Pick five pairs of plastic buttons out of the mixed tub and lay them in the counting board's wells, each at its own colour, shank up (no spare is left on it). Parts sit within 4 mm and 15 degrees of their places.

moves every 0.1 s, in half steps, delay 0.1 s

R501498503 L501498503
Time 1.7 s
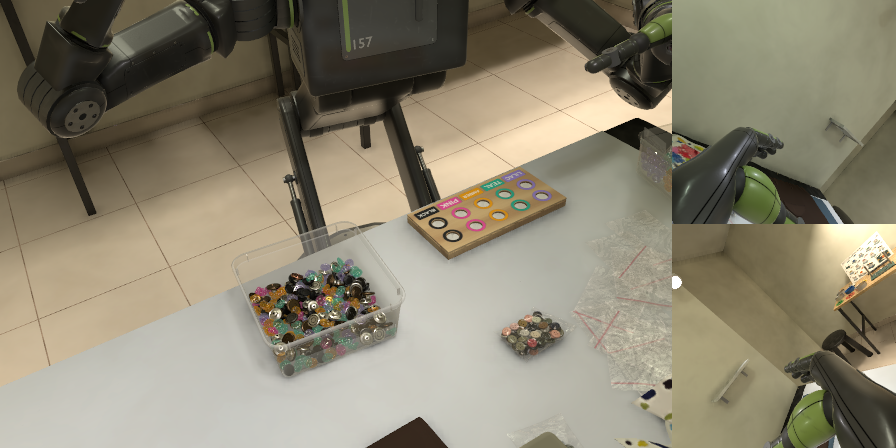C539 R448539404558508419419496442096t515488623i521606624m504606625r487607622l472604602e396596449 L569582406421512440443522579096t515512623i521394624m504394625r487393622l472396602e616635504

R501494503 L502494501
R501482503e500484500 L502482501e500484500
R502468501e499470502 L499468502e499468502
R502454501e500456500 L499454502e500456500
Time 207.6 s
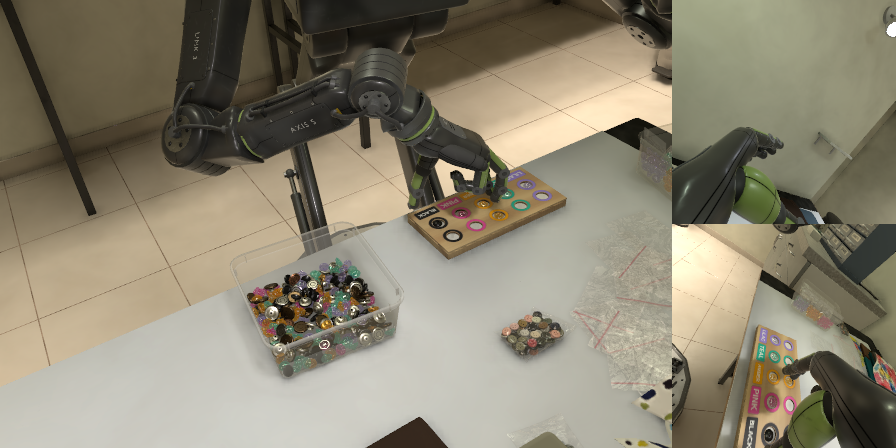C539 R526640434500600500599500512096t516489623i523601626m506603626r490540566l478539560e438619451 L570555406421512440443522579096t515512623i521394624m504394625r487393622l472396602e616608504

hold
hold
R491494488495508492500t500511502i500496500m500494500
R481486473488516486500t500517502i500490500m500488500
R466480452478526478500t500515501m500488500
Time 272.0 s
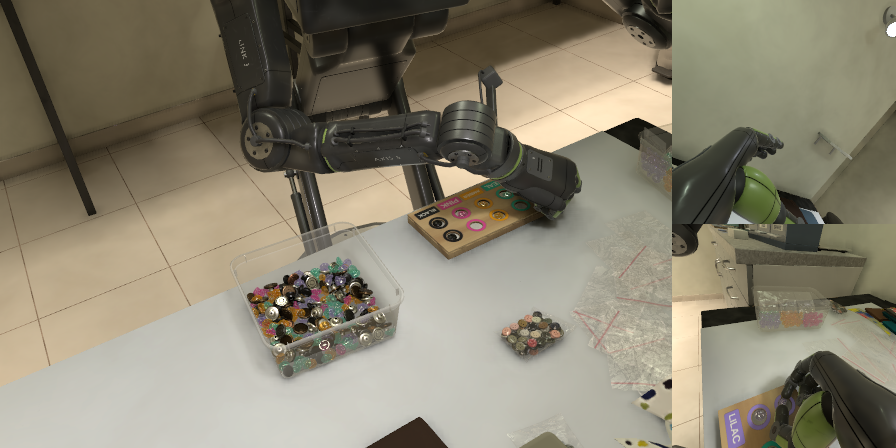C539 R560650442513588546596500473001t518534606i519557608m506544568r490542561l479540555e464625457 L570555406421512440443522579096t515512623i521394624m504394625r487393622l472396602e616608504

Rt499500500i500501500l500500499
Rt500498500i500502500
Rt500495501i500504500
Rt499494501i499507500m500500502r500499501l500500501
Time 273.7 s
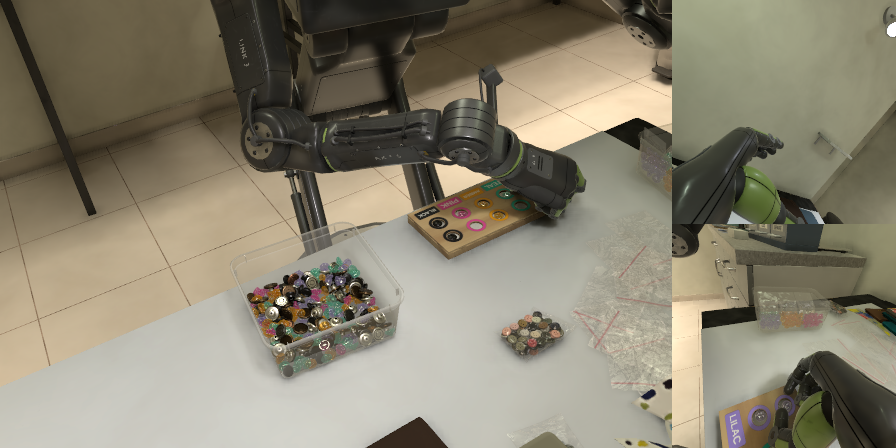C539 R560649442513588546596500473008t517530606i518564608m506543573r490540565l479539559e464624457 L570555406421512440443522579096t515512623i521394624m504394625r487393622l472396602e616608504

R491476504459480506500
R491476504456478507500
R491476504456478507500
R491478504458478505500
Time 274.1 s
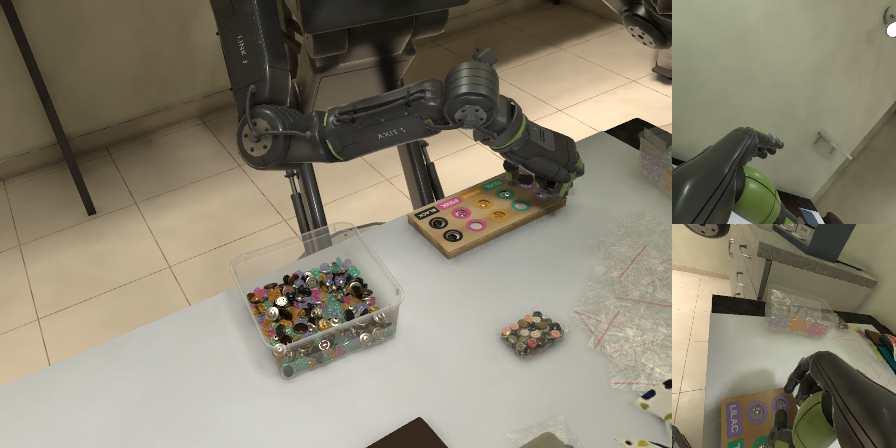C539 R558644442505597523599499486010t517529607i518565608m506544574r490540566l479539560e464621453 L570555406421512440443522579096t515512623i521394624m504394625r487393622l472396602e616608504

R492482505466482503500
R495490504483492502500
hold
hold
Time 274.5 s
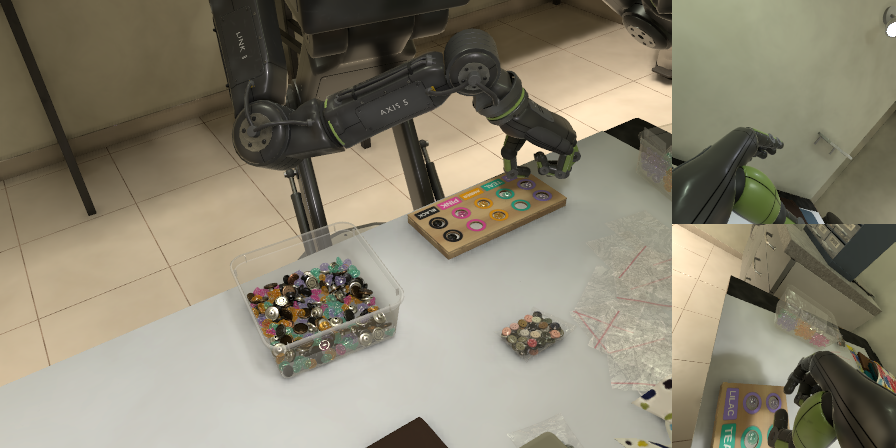C539 R557641442500600500600500498010t517529607i518565608m506544574r490540566l479539560e464619450 L570555406421512440443522579096t515512623i521394624m504394625r487393622l472396602e616608504

hold
Rt500497504i499504506m500500504
Rt500487513i499516514m499503521
Rt501475517i501530516m498525542
Rt499466512i504532509m500548543
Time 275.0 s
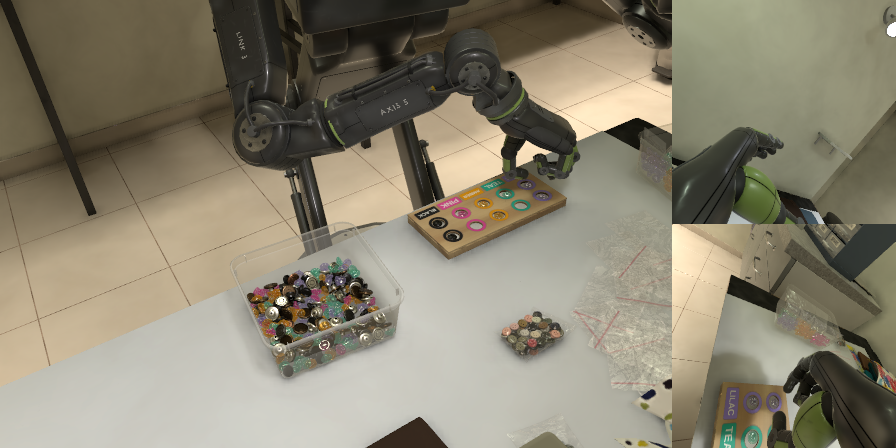C539 R557641441500600500600500498013t517527609i517568613m506543577r490540566l479539560e464619450 L570555406421512440443522579096t515512623i521394624m504394625r487393622l472396602e616608504

Rt499472503i506522501m501556526
Rt497485499i506509498m502534507
Rt498494498m501518500
hold
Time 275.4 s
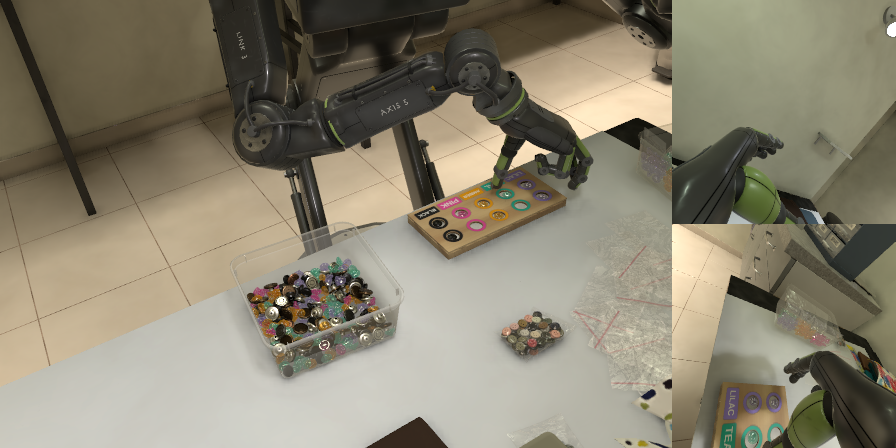C539 R557641442500600500600500498094t517491624i521604625m506596626r490540566l479539560e464619450 L570555406421512440443522579096t515512623i521394624m504394625r487393622l472396602e616608504

Rt500499500
hold
hold
R483494481493506491500t500517502i500492500m500489500
R465488456486514480500i500491500m500488500
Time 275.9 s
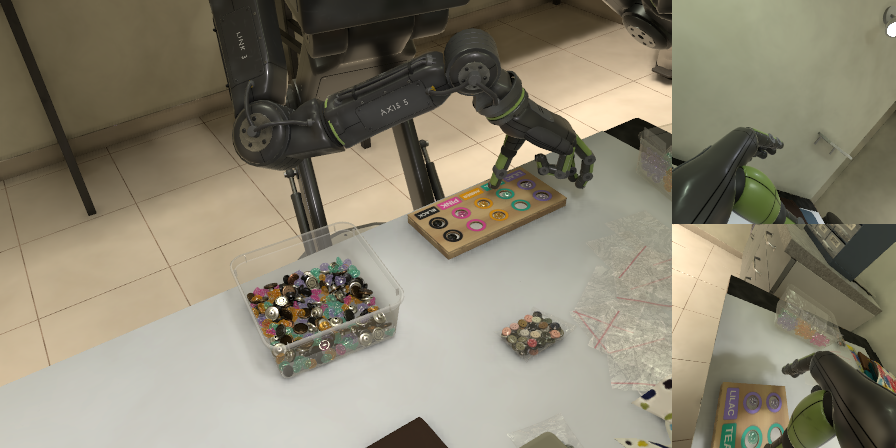C539 R557641442500600500600500498096t515487623i524601626m506606625r490540566l479539560e464619450 L570555406421512440443522579096t515512623i521394624m504394625r487393622l472396602e616608504

R445484433481522470500t500513500i500491499m500488500
R430482417477528463500t500509499i500492499m500488500
R420480411475532467500t500512500i500489500m500488500
R418480415479532473500t500514500i500488500m500488500
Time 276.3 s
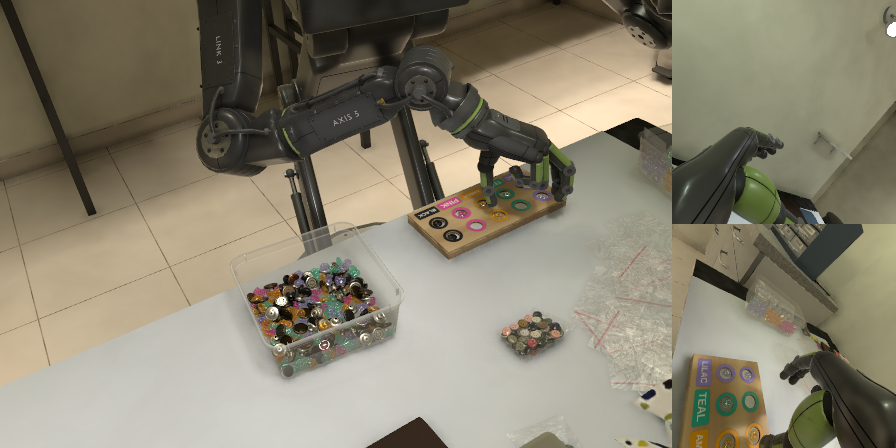C539 R547638427519597485596479484069t515506624i524590625m506591625r490540566l479539560e447623453 L570555406421512440443522579096t515512623i521394624m504394625r487393622l472396602e616608504

R416480418486532485500t500512500i500488500m500488500
R410480419493532491500t500509500i500488500m500488500
R407478425498530496500t500498500i500499500m500499500
R403478429500532500500t500509498i500495499m500496499r500500498l500500499
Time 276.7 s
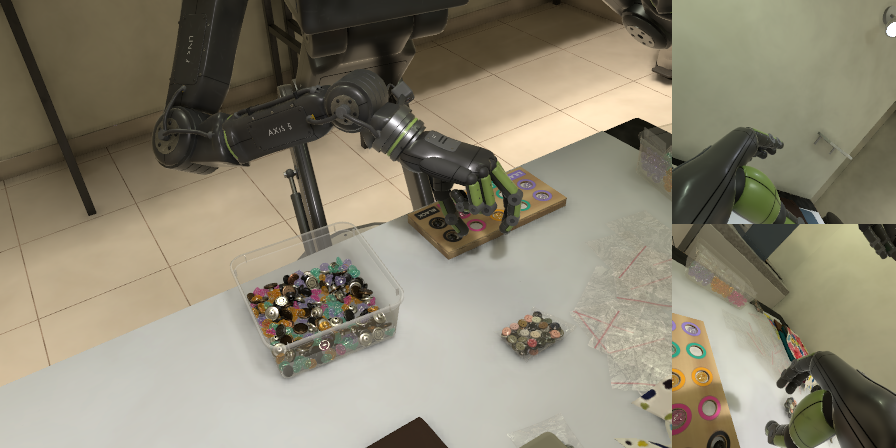C539 R528634408525591468587464465038t515521624i524574626m506575625r490540566l479539560e430623459 L570555406421512440443522579096t515512623i521394624m504394625r487393622l472396602e616608504

R400478434502532501500t500503500i500496500m500495500r499500500l500501500
R397480439506532501500m500495500l500500501
R396484444515532506500t500501500i500499500m500499500r500500501l500500501
R393488446524532510500t501517496i499492498m500493498r500500498l500500498
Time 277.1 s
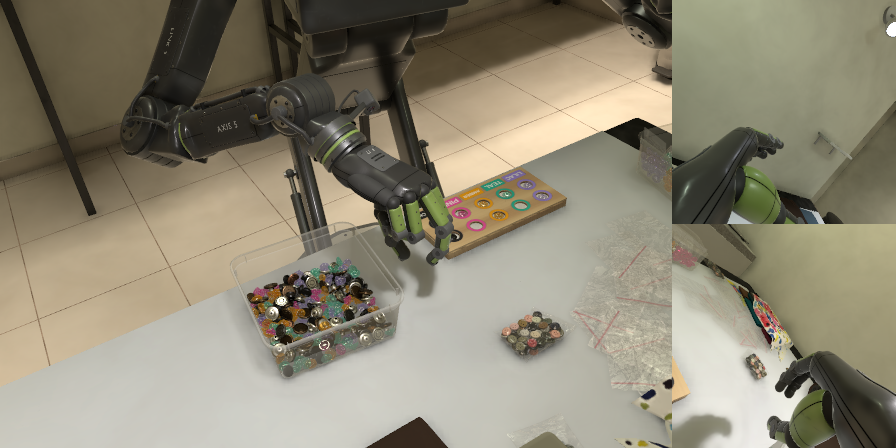C539 R506629393517592465576465445030t515525624i524569625m506570625r490540566l479539560e419619460 L569555406421512440443522579096t515512623i521394624m504394625r487393622l472396602e616608504

R386490449535532511500t502526492i499487497m500488496r500500497l501500497
R389492456541530513500t501518495i499491498m500491497r500500497
R408494467538524511500t499485504i501507502m500505502r500500502l500500502
R433494479528518507500r500500502l500500502
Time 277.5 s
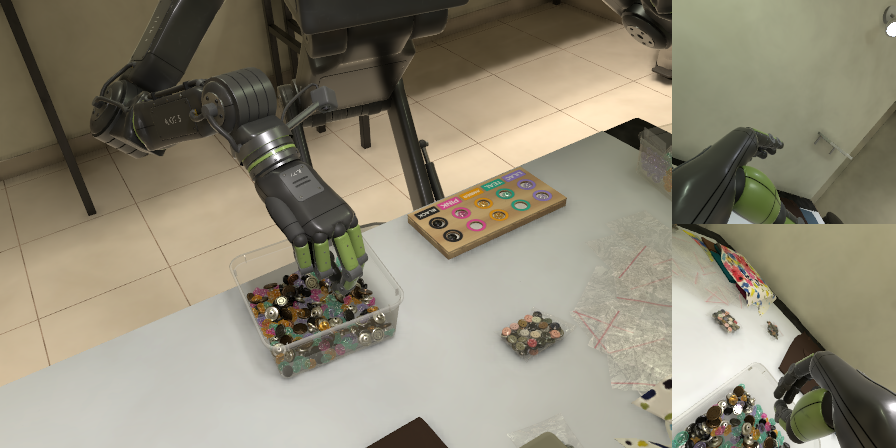C539 R484628384506598483564483425001t517544619i523559623m506561622r490540564l479539558e413610455 L569555406421512440443522579096t515512623i521394624m504394625r487393622l472396602e616608504

R466496491516510505500t499483504r500500502
Ri500502500
hold
hold
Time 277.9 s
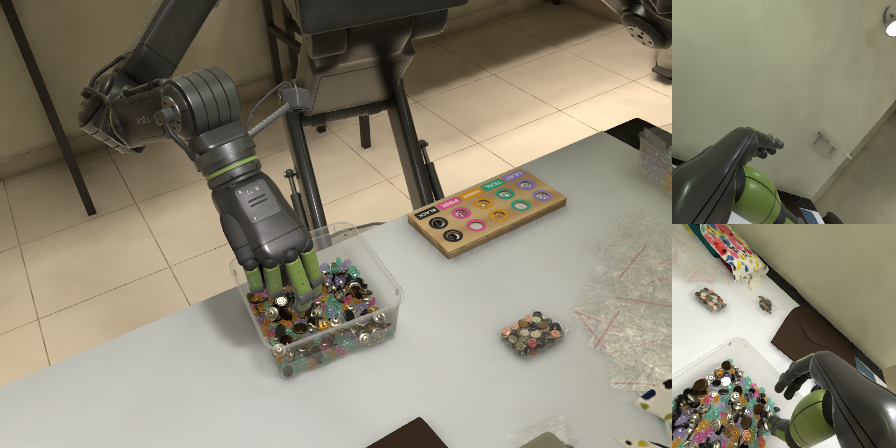C539 R472628380501600501555500417027t515526624i524568626m506568625r490540566l479539559e412606452 L569555406421512440443522579096t515512623i521394624m504394625r487393622l472396602e616608504

hold
hold
R502498501
hold
R502498501
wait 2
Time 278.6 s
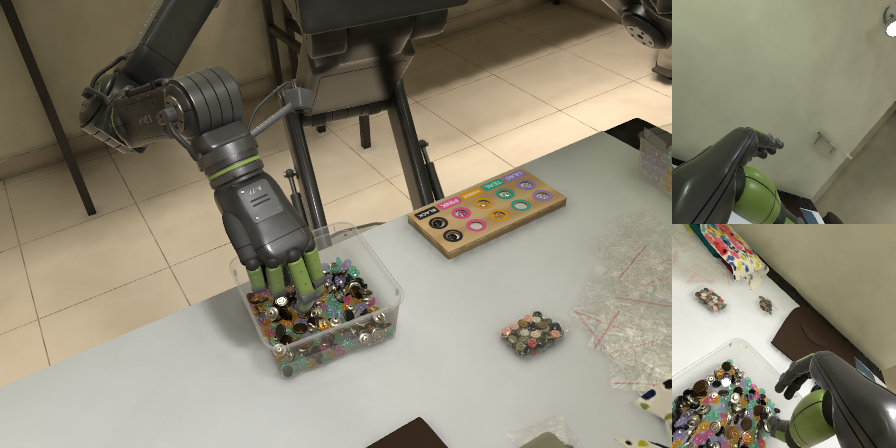C539 R473628380500600500555500417027t515526624i524568625m506568625r490540566l479539559e412606452 L569555406421512440443522579096t515512623i521394624m504394625r487393622l472396602e616608504

hold
R510510511496490502500
R523526520494480506500
R538544534489468510500
R546554544488460512500
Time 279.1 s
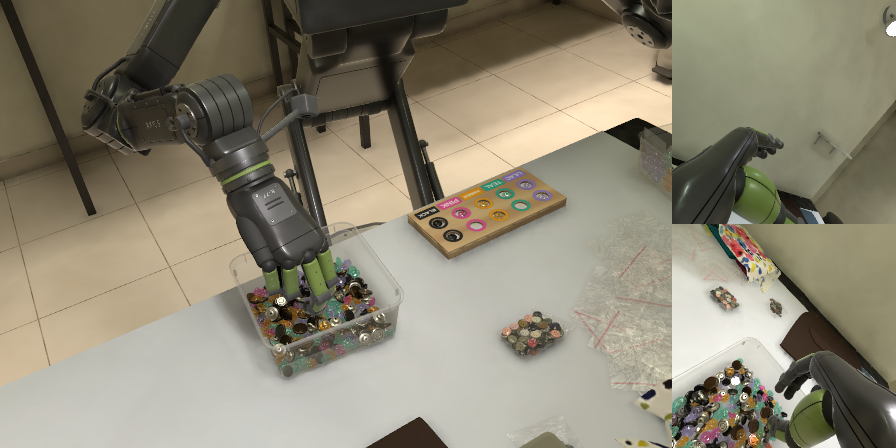C539 R476632383497600497564499423027t515526624i524568625m506568625r490540566l479539559e412607453 L569555406421512440443522579096t515512623i521394624m504394625r487393622l472396602e616608504

R539548539489466510500
R528534528493476508500
R514516515496486502500
R503504506
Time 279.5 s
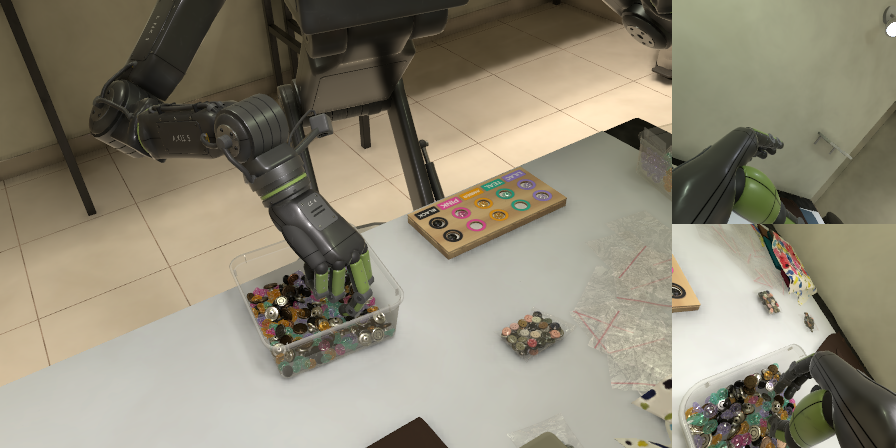C539 R484641390491599489580500439027t515526624i524568625m506568625r490540566l479539559e413611456 L569555406421512440443522579096t515512623i521394624m504394625r487393622l472396602e616608504

R499498502500500500500
hold
hold
R499508502t500505500i500495500m500495500
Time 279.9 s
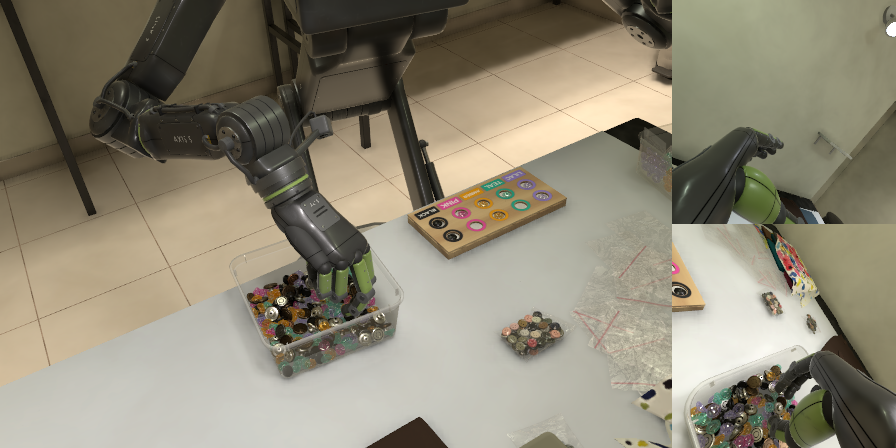C539 R484642390492599489580500440027t515526624i524568625m506568625r490540566l479539559e413611456 L569555406421512440443522579096t515512623i521394624m504394625r487393622l472396602e616608504

R499518502
R499520502t500505500i500495500m500495500
R499518502t500504500i500495500m500495500
R499514502t500504500i500495500m500495500
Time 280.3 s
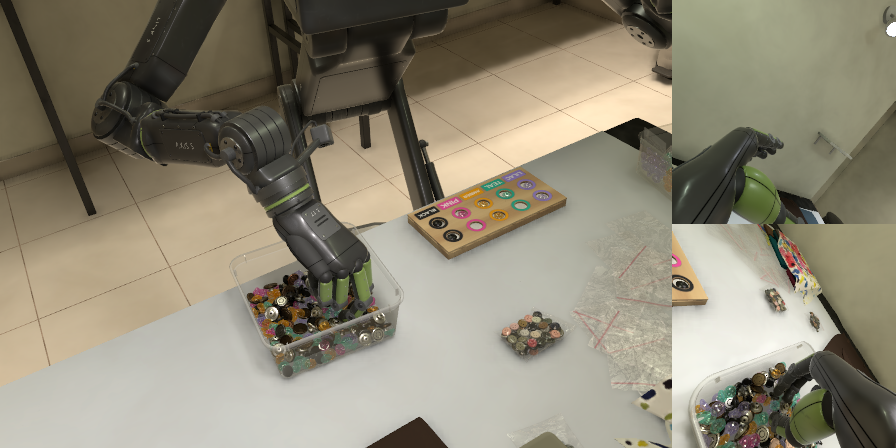C539 R484645390492599489580500440017t515531624i524563625m506562625r490540566l479539559e413612457 L569555406421512440443522579096t515512623i521394624m504394625r487393622l472396602e616608504

R499516502t500504500i500495500m500495500
Rt500505500i500495500m500495500
Rt501506500i500495500m500495500
R498518499t501507500i500494500m500495500
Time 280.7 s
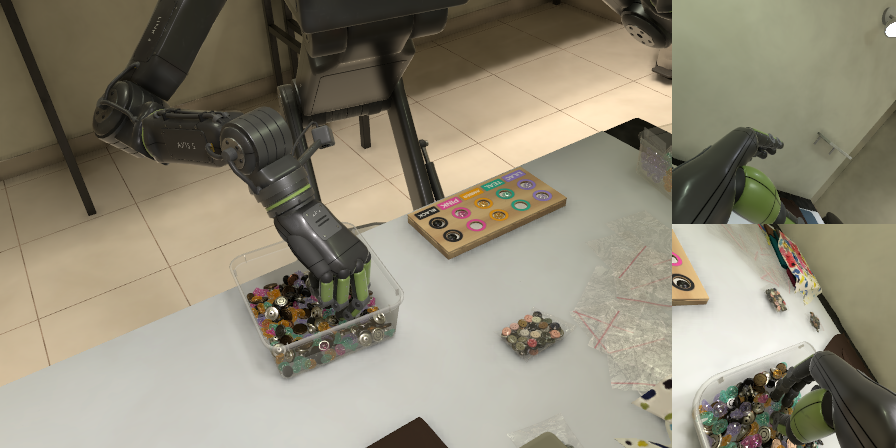C539 R484645390491599488580500440009t514532625i524557626m506556625r490540566l479539559e413612457 L569555406421512440443522579096t515512623i521394624m504394625r487393622l472396602e616608504

Rt501508500i500495500m500495500
Rt502504499i500500499m500499500
Rt503509497i499500499m500499499r500500499l500500499
R495508504t504510496i499499499m500499498r500500497l501500497
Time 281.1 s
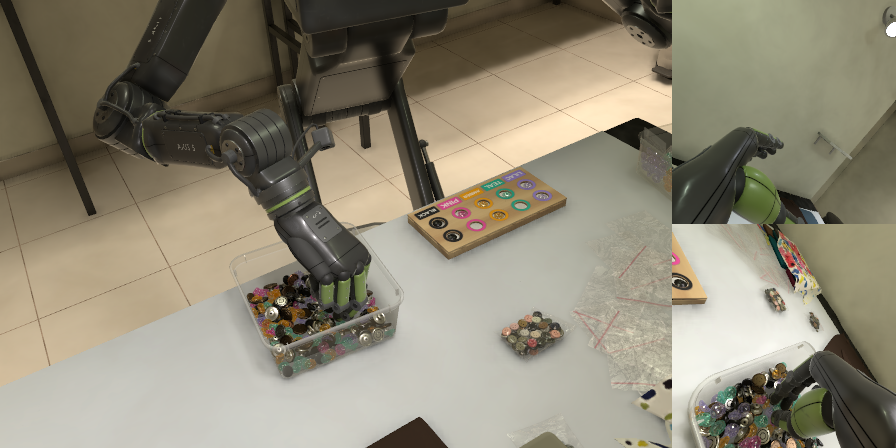C539 R484646390492599488580499440003t512534625i524552625m506552626r490540566l479539559e413612457 L569555406421512440443522579096t515512623i521394624m504394625r487393622l472396602e616608504

R498498503
R499486502i500497499m500496498r500500497l501501497
R499472502t501507499i499495499r500500497
R498460503t501506499i499496499l500500498
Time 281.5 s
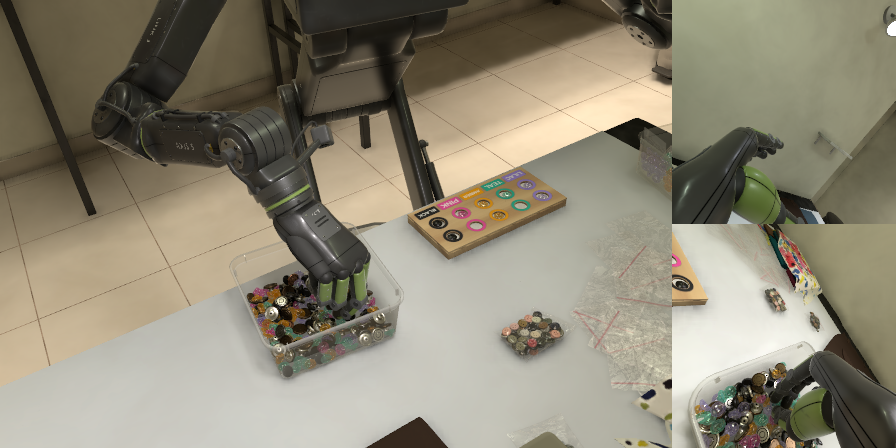C539 R484644390492599489580500440000t516539623i524552625m507553625r490540562l479540556e413612457 L569555405421512440443522579096t515512623i521394624m504394625r487393622l472396602e616608504

R498460503r500500497l500500498
R499476502
hold
Rt500506498r500501499l500501499
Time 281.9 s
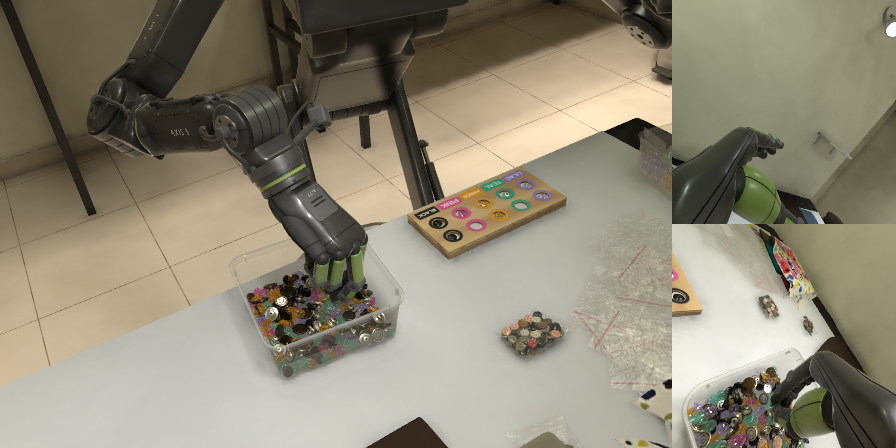C539 R484638390492599489580500440000t516539624i523551625m507554625r490540559l479540553e413610455 L569555406421512440443522579096t515512623i521394624m504394625r487393622l472396602e616608504

hold
hold
Rr500501499
R497496501500502500500
R491488492502508497500t500501499i500502500m499500499r500500501l500500501
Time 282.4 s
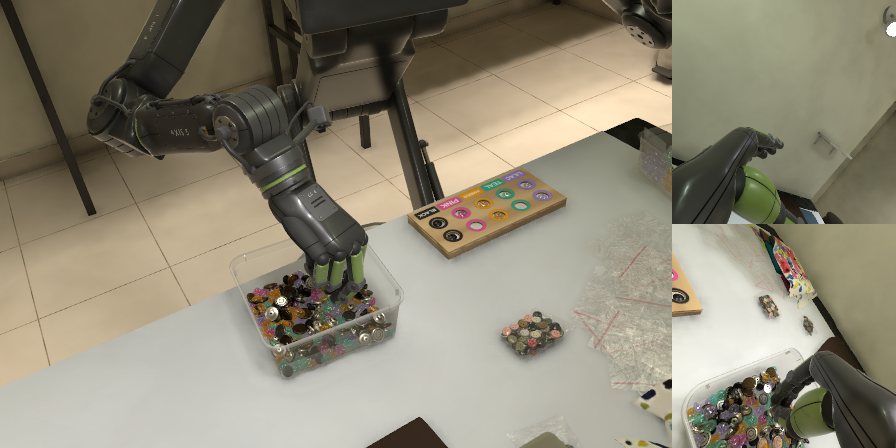C539 R484638390492599489580500440000t516539624i523551625m507554626r490541558l478541553e413610455 L569555406421512440443522579096t515512623i521394624m504394625r487393622l472396602e616608504

R481476482506518494500t499492500i501512501m500508500r500499504
R465464465510532492500t499487501i501515501m500514500l501498506
R455456457512540488500t499487501i500513500m500513500
R459458464509534489500r500500502l500499504
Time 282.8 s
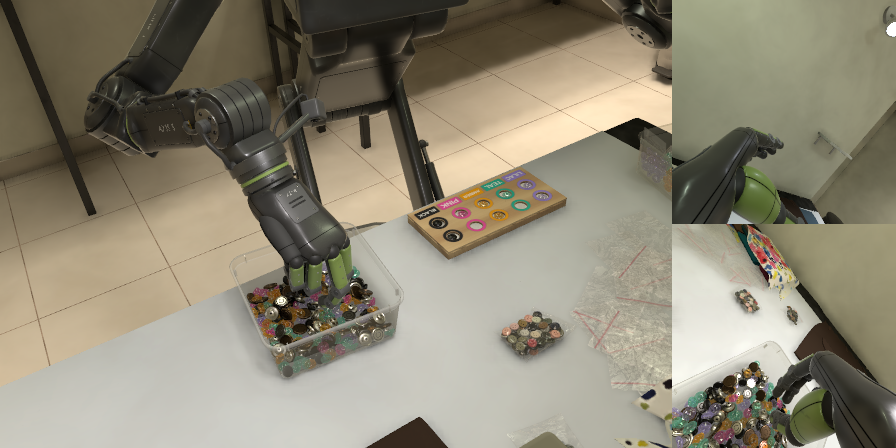C539 R478633384496600495568500427019t515530624i524564626m507564625r490540562l479539557e413608454 L569555406421512440443522579096t515512623i521394624m504394625r487393622l472396602e616608504

R471470478507524492500r500500502l500500502
R486484489r500500502
R497494498500504500500r500500502
Rr500500502
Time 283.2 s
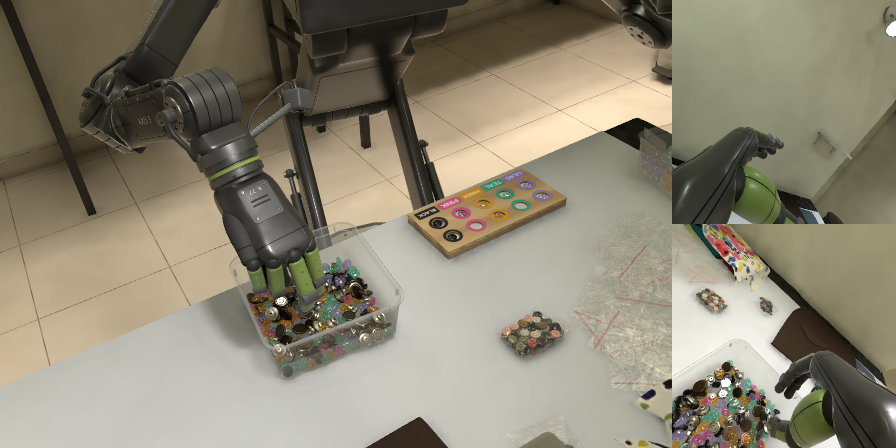C539 R473628380500600500556500417028t515525624i523568625m506569625r490540564l479539559e412606452 L569555406421512440443522579096t515512623i521394624m504394625r487393622l472396602e616608504

hold
R502500504
R509508508500498500500
R516520516500496500500
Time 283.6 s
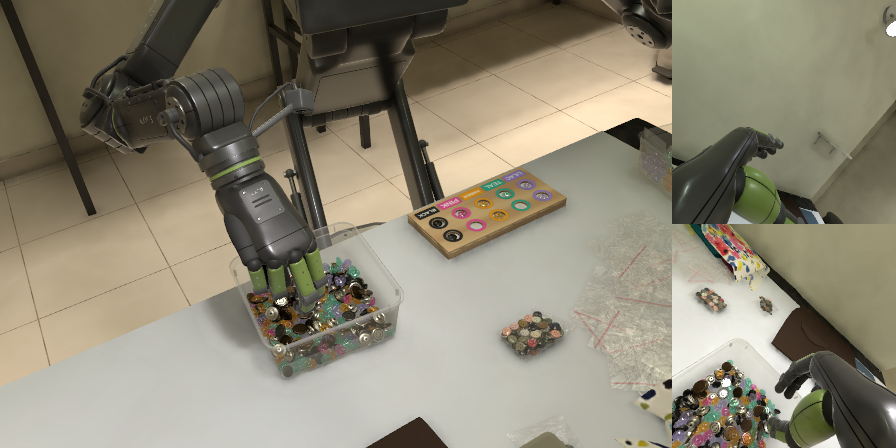C539 R473628380500600500556500417028t515525624i523568625m506569625r490540566l479539560e412606452 L569555406421512440443522579096t515512623i521394624m504394625r487393622l472396602e616608504

R526538527500494500500
R534548534500494500500e513532522
R530542532500496500500
R522530522500496500500
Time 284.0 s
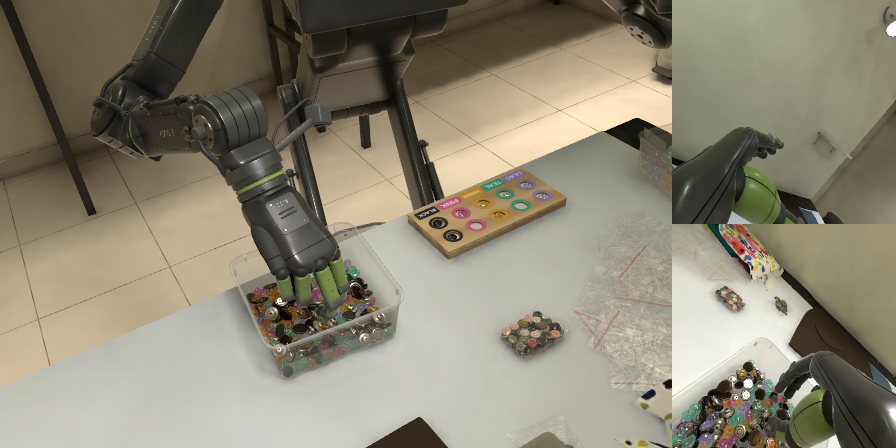C539 R479637386500600500559500419028t515525624i523568625m506569625r490540566l479539560e414610455 L569555406421512440443522579096t515512623i521394624m504394625r487393622l472396602e616608504

R509514512
R502502504
hold
hold
R499510502t500506500i500495500m500495500
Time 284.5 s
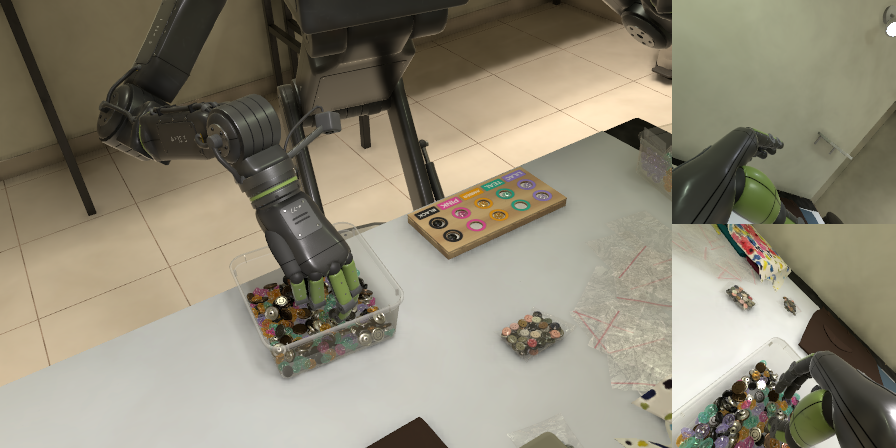C539 R481640388500600500560500420028t515525624i523568625m506569625r490540566l479539560e415613457 L569555406421512440443522579096t515512623i521394624m504394625r487393622l472396602e616608504

R497520501
R499524502t500505500i500495500m500495500
R499520502t500505500i500495500m500495500
R499514502t500505500i500495500m500495500
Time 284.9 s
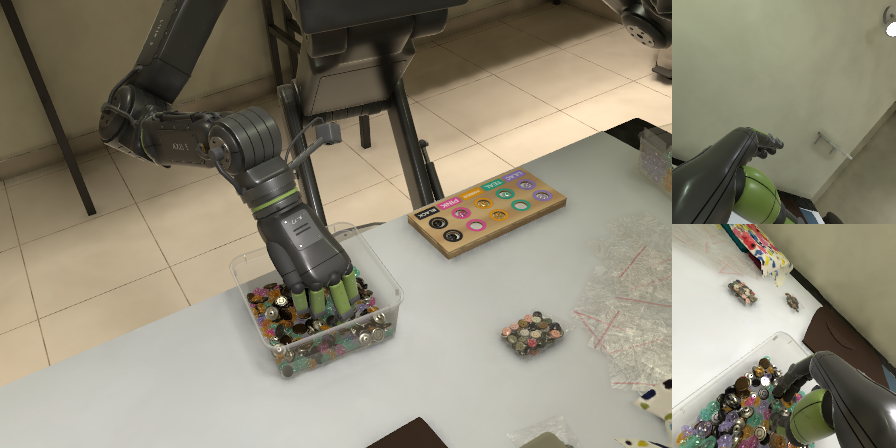C539 R481644388500600501560501420017t515531625i523562625m506563625r490540566l479539560e415614458 L569555406421512440443522579096t515512623i521394624m504394625r487393622l472396602e616608504

R499510502t500505500i500495500m500495500
Rt501500500i500499500m500495500
R498508503500500500500t500499500m500495500
Rm500495500
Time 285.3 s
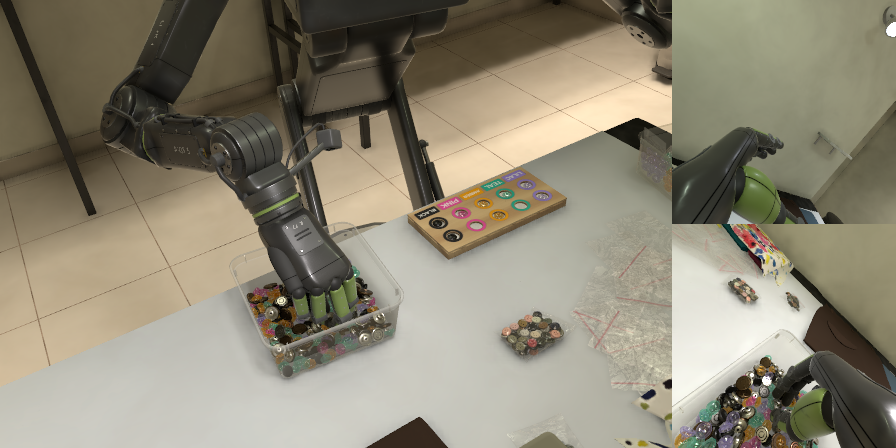C539 R481646387500600500560500420009t515535625i524560626m506558625r490540566l479539560e415614458 L569555406421512440443522579096t515512623i521394624m504394625r487393622l472396602e616608504

Rm500496501
Rt500505499i500497499m500501500
R499500502t501509497i499495498m500501499r500500497l500500497
R499494502t501510497i499494498m500500499l501500497
